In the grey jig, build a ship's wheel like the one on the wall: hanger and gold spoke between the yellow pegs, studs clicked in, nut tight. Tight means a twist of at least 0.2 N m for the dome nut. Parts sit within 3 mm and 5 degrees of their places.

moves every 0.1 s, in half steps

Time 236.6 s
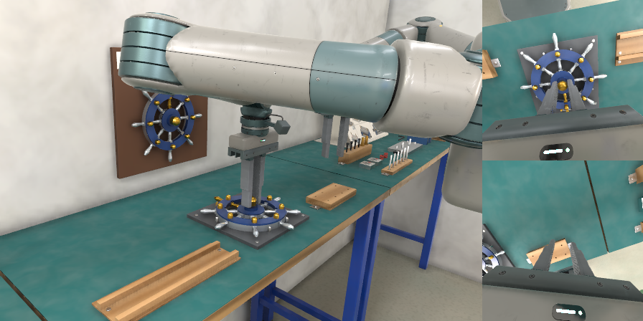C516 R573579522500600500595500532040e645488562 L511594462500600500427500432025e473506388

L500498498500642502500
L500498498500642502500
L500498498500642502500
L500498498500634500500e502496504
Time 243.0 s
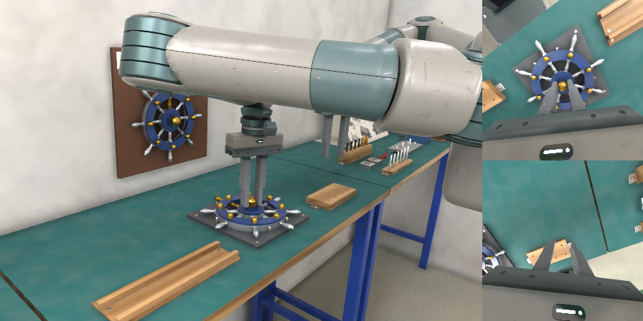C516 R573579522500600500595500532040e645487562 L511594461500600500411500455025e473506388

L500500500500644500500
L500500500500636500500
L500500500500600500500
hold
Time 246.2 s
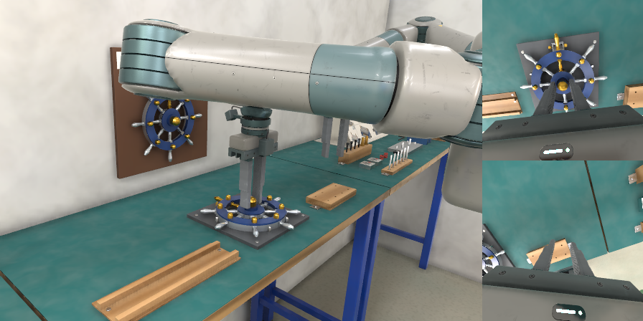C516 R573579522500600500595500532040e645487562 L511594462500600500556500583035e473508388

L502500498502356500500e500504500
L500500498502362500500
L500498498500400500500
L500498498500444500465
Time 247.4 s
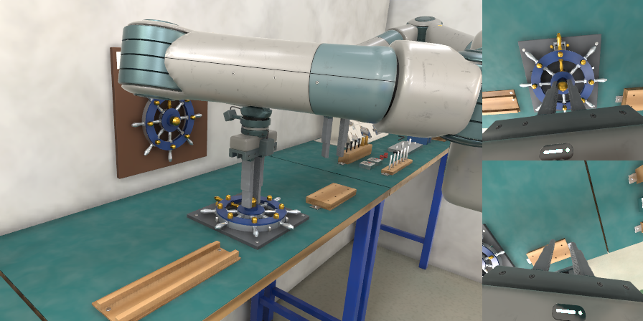C516 R573579522500600500595500532040e645487562 L511594462500600500568500574024e473508388

L502500498500642500500
L502500498500644500500e502498506
L502500498500644500500
L502500498500644500500
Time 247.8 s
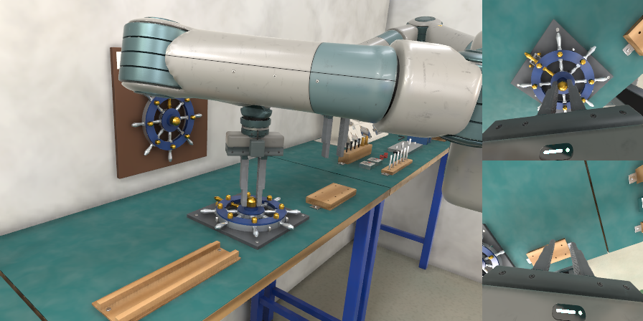C516 R573579522500600500595500532040e645487562 L511594462500600500600500503024e473507388

L500500498500644500500e500496500
L500500498500644500500
L500500498500644502500
L500500498500644502500
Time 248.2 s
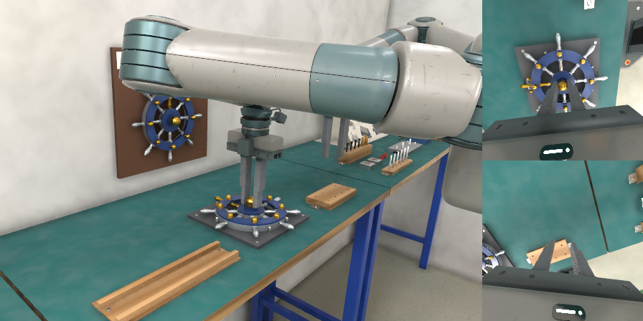C516 R573579522500600500595500532040e645488562 L511594462500600500578500438024e473507388

L500500498500644500500e500496502
L500500498500644500500
L500500498500644500500
L500500498500644500500
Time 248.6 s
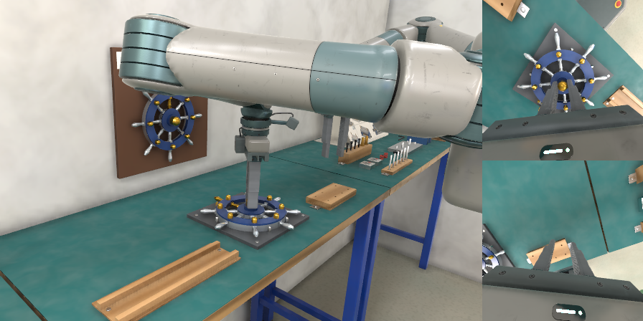C516 R573579522500600500595500532040e645487562 L511594461500600500500500400024e473506388

L500500498500644500500e500500502
L500500498500644500500
L500500498500644500500
L500500500500644500500e502494506
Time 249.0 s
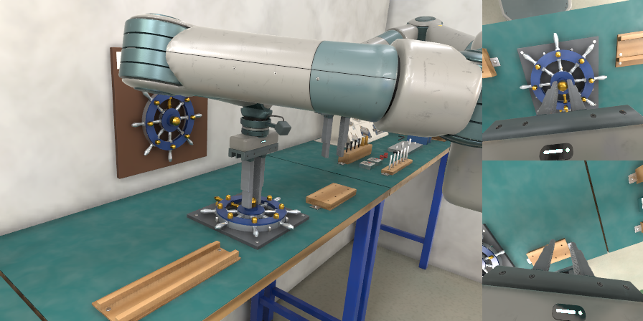C516 R573579522500600500595500532040e645487562 L511594461500600500428500430024e473506388

L500500500500644500500
L500500500500644500500
L500500500500644500500
L500500500500636500500e500500502
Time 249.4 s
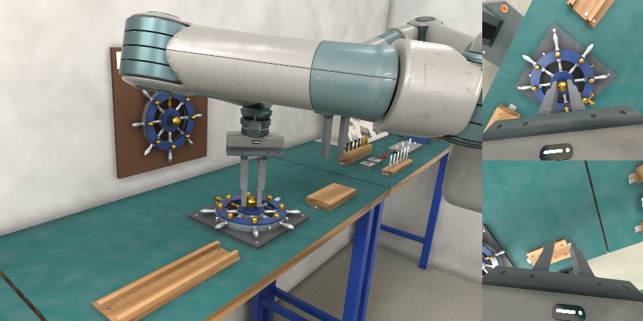C516 R573579522500600500595500532040e645488562 L511594461500600500400500503024e473506388

L500500500500600500500
hold
hold
hold
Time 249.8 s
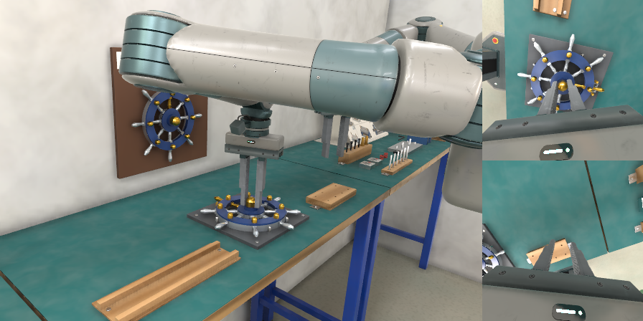C516 R573579522500600500595500532040e645488562 L511594461500600500407500536024e473505388

hold
hold
L502500500500456500510
L502500500500412500500
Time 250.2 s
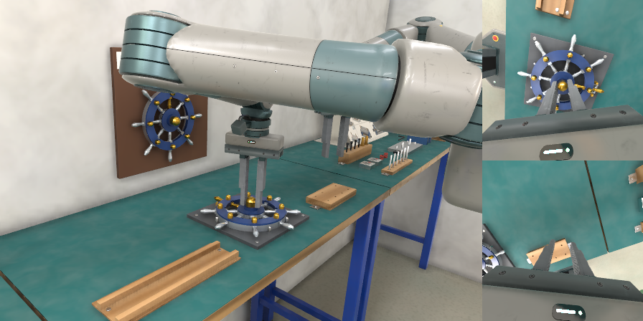C516 R573579522500600500595500532040e645488562 L511594461500600500404500527035e473505389

L502500500502378500500e500500500
L502498498502364500500
L502496498500360500500
L502498498500360500500
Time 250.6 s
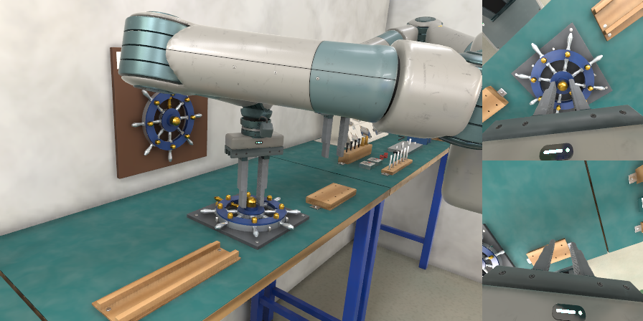C516 R573579522500600500595500532040e645488562 L511594461500600500411500454034e473506388

L500498498500360500500
L500498498500360500500e500504502
L500498498500358500500
L502498498500358500500
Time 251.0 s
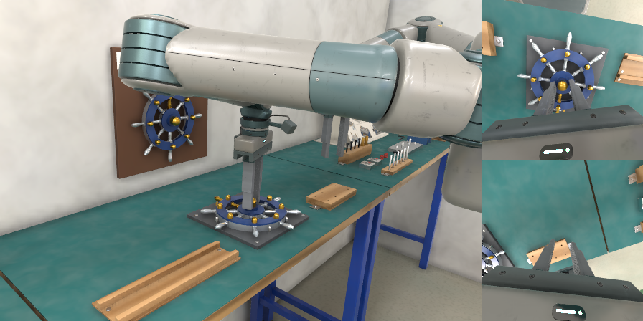C516 R573579522500600500595500532040e645487562 L511594461500600500469500405034e473506388

L502500498500358500500e500504502
L502498500500360500500
L500498500500360500500
L500498500500360500500e500502502
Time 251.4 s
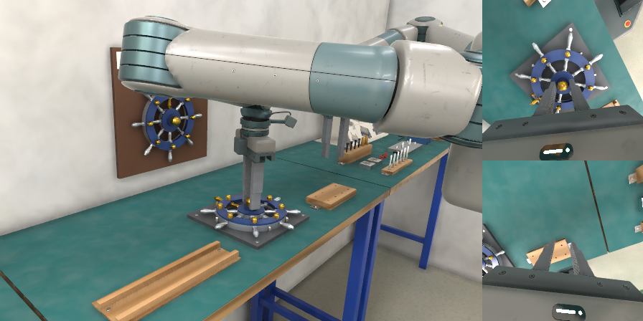C516 R573579522500600500595500532040e645487562 L511594462500600500545500411034e473507388

L500498498500358500500
L502498498500358500500
L502498498500358500500e500504502
L502498498500360500500
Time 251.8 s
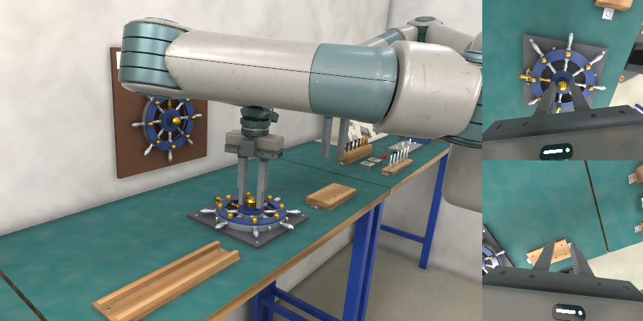C516 R573579522500600500595500532040e645487562 L511594461500600500595500469034e473508388

L502498500500360500500
L502498500500360500500e500500502
L502498500500358500500
L502498498500358500500
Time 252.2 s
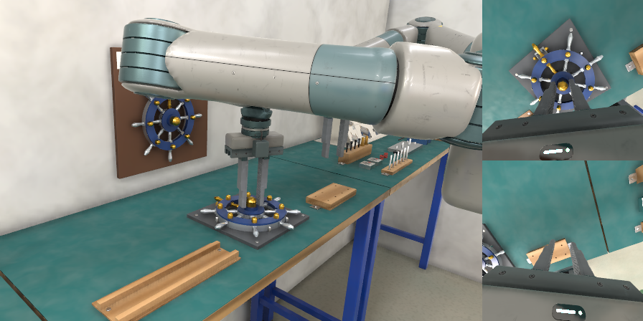C516 R573579522500600500595500532040e645488562 L511594462500600500589500546034e473508388

L502498498500358500500
L500498498500366500500
L500500498500402500500e498502498
L500500498500446500466
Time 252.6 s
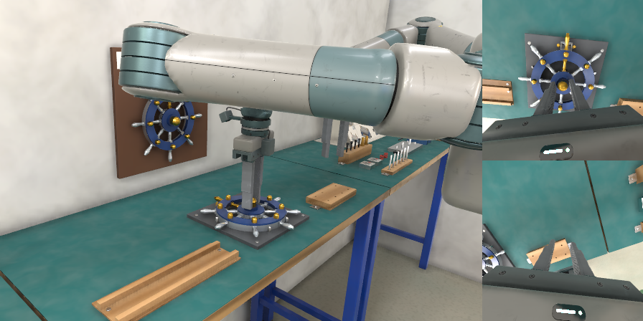C516 R573579522500600500595500532040e645488562 L511594461500600500541500591034e473509388

L502500498500482500500
L502498498500506500500
L502498498500548500500
L502498498500588500500
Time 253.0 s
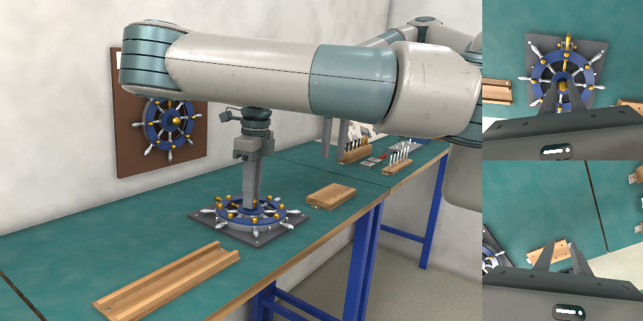C516 R573579522500600500595500532040e645487562 L511594462500600500544500590025e473508388

L502498498500620500500e500498502
L502500498500634500500
L502500498500638500500
L502500498500640500500e500496500
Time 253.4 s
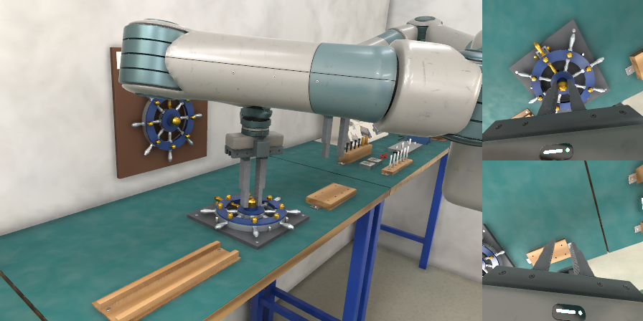C516 R573579522500600500595500532040e645487562 L511594462500600500591500541025e473508388

L502500498500640500500
L500500498500640500500
L500500498500640500500
L500500498500640500500e502496506
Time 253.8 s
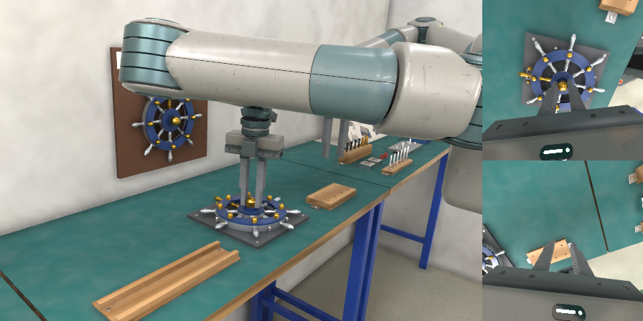C516 R573579522500600500595500532040e645488562 L511594462500600500590500457025e473508388

L500500498500640500500
L500500498500640500500
L500500498500640500500
L500500498500640500500e502498506
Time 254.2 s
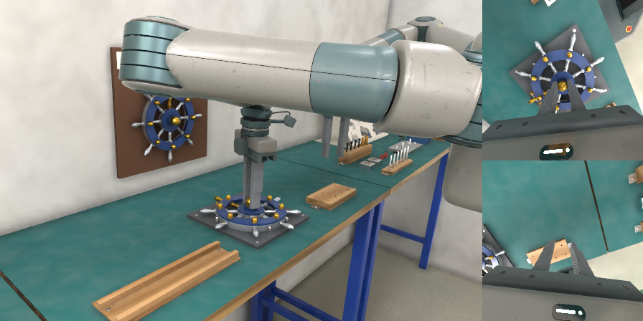C516 R573579522500600500595500532040e645487562 L511594462500600500533500406025e473507388

L500500498500640502500
L500500498500640502500
L500500498500640502500
L500500498500638500500e502496504
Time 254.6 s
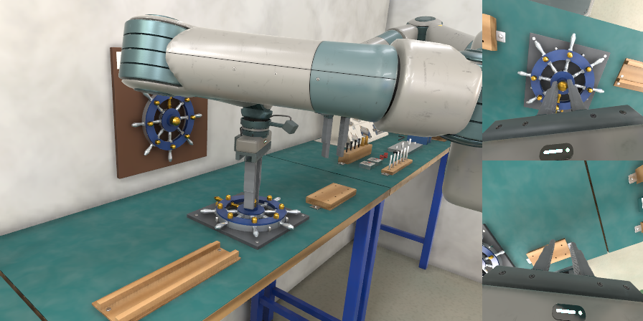C516 R573579522500600500595500532040e645487562 L511594461500600500467500406025e473507388

L500500498500630500500
L500500498500618500500
L500500500500596502500
L500500500500574502500
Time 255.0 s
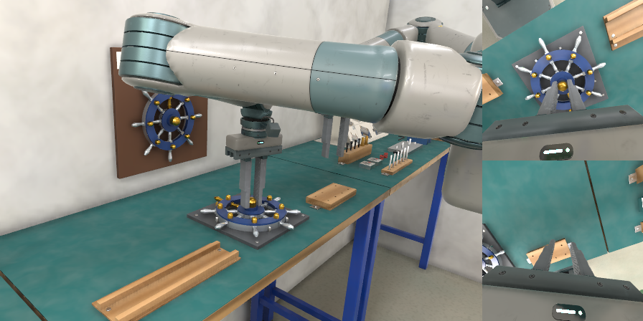C516 R573579522500600500595500532040e645488562 L511594461500600500412500452025e473506388

L500500500500546500500
L500500500500524500500
hold
hold
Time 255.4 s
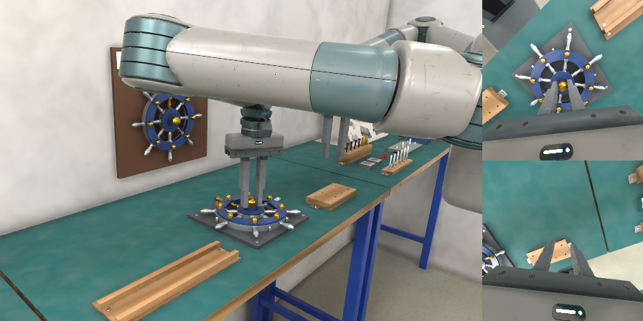C516 R573579522500600500595500532040e645488562 L511594461500600500406500465025e473506388

hold
hold
L500500500500510500500
L500500500500520500500
L500500500500528500500
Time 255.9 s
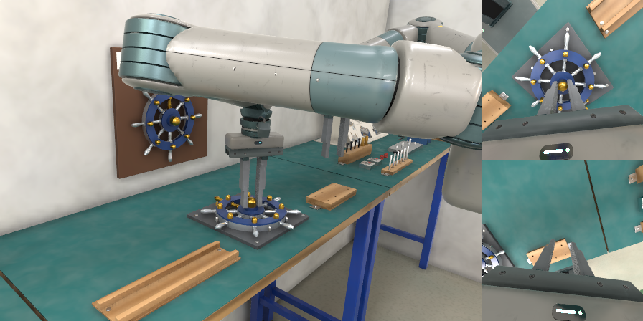C516 R573579522500600500595500532040e645488562 L511594461500600500404500471025e473506388

L500500500500530502500
L500500500500524502500
hold
hold
